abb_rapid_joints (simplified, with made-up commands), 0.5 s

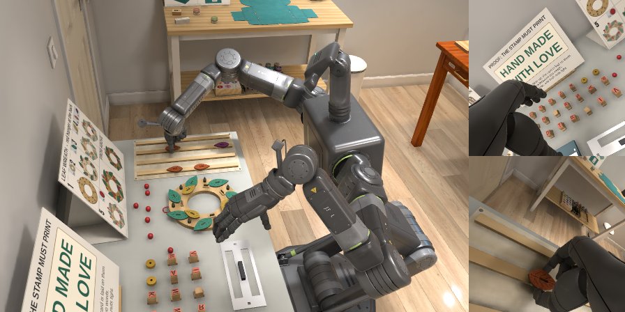R joints 117 31 -122 83 87 -102 145, 553 -297 845, 0 -3 -100, -16 -99 3, 15, tips 15 25 124, 15 67 126, 6 43 71, -10 40 63, -21 39 57. L joints 119 76 -61 109 89 -101 32, 425 384 1109, 2 0 -100, -100 0 -2, 96, tips 15 12 123, 21 -106 124, 4 -106 125, -13 -107 122, -28 -104 102. Torso joints 182. Base. Camera 597 1098 1898, -16 -77 -62, -98 17 3
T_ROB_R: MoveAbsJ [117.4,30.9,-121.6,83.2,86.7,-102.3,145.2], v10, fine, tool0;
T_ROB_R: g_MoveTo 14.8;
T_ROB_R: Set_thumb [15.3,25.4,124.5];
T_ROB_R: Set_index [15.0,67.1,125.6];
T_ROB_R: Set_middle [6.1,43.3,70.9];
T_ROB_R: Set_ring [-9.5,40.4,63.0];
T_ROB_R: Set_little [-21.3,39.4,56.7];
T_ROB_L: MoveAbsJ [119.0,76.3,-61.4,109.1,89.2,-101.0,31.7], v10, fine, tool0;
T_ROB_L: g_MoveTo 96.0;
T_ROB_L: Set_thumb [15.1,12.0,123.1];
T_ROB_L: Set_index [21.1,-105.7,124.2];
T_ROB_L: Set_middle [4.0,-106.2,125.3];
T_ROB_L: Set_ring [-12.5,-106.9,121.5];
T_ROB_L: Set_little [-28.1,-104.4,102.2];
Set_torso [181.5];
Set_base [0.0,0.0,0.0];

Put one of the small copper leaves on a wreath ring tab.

T_ROB_R: MoveAbsJ [122.2,27.3,-119.7,90.0,84.9,-102.2,138.7], v150, fine, tool0;
T_ROB_R: g_MoveTo 0.0;
T_ROB_R: Set_thumb [15.4,29.4,123.8];
T_ROB_R: Set_index [15.3,63.4,125.6];
T_ROB_R: Set_middle [6.0,43.4,69.8];
T_ROB_R: Set_ring [-9.6,40.9,62.4];
T_ROB_R: Set_little [-21.1,39.3,56.0];
T_ROB_L: MoveAbsJ [118.6,76.4,-61.5,109.2,89.1,-100.7,31.7], v10, fine, tool0;
Set_torso [183.1];
Set_base [0.0,-0.2,0.0];
